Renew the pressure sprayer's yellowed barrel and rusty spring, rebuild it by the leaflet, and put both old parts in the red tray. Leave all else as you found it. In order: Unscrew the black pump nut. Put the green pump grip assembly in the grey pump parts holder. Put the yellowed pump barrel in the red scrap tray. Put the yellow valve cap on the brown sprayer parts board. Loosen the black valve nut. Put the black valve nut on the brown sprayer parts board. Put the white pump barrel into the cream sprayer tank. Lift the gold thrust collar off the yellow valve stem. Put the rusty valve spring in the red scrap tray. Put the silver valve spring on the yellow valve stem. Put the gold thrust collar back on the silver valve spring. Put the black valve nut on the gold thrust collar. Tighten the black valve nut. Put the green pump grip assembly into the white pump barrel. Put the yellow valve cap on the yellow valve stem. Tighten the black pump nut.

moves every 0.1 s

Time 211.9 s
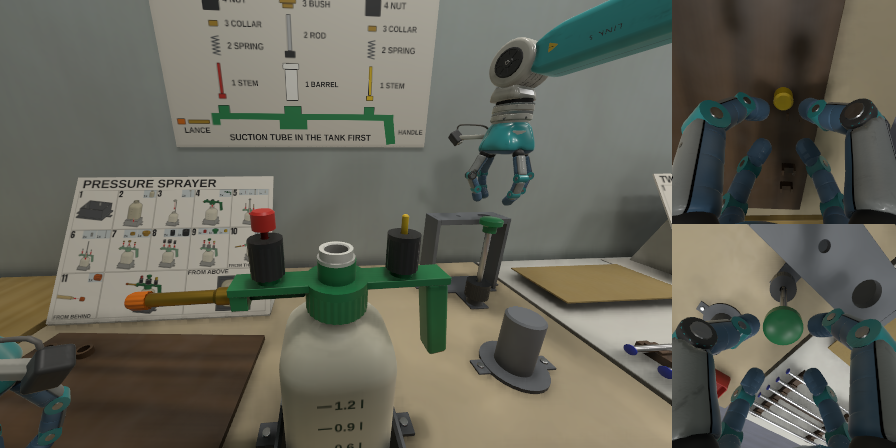C517 R580518360500600500600500501051t500467623i532500623m500532623r468500623e604460291 L436559278500600501574500433034t500524623i524500623m500476623r477500623e370479259 E498517

R501515495 L498519500
R501522496 L499525499e504513504
R500522499 L500524499e505514504
R500519499 L500519500
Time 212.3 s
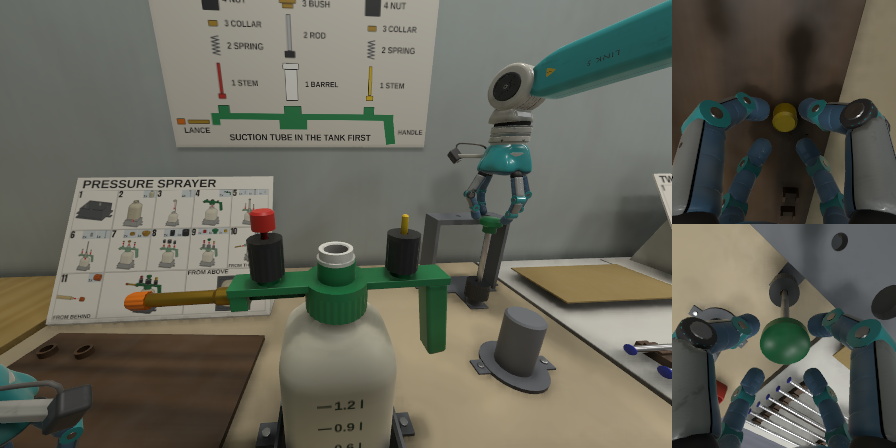C517 R580527359500600500600500501051t500467623i532500623m500532623r468500623e605464291 L435569278500600500574500433034t500524623i524500623m500476623r477500623e371484260 E498517

R500512499 L500514499
R500506498 L500506499
hold
hold
